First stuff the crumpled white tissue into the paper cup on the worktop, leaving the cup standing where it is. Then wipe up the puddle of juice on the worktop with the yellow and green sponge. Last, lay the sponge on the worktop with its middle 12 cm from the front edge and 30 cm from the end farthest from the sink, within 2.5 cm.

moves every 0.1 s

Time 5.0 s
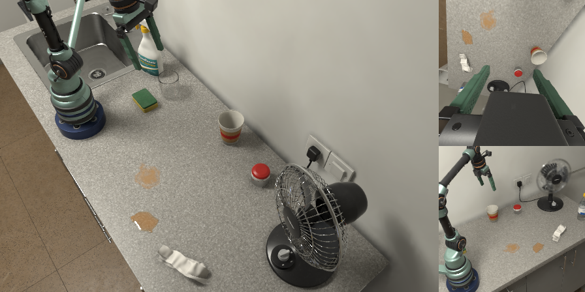C553 R455666450524597490555495583080

hold
R501503496501504499500
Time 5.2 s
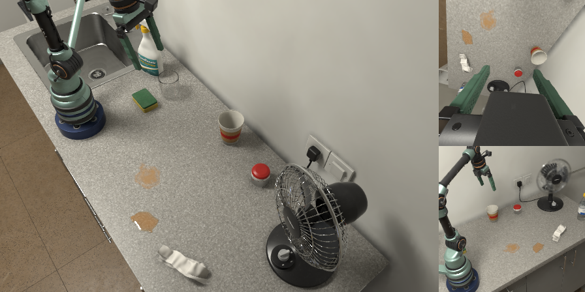C553 R455666450524596490556495583080

R501508491501510498500
R502514484502517497500
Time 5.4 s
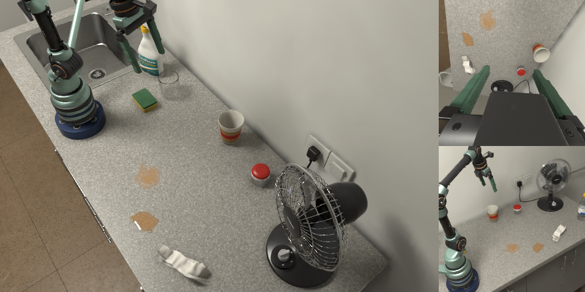C553 R456668447525596489563493577080

R503519478503522496500
R504522474504526496500
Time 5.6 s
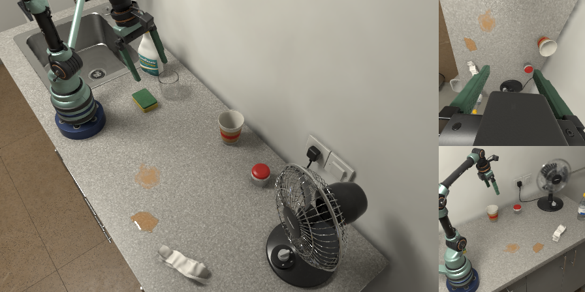C553 R457672443526596487575489565080

R504523472504528495500
R504523471504528494500
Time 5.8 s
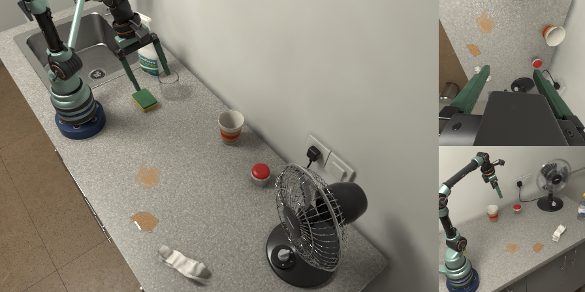C553 R457676439526595486584485553080

R504524470504528494494
R504524470505528494500
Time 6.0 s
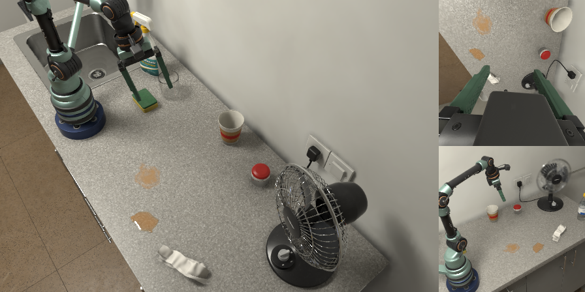C553 R458681433527595484592480535080

R503524470505528493500
R503524470504528493500
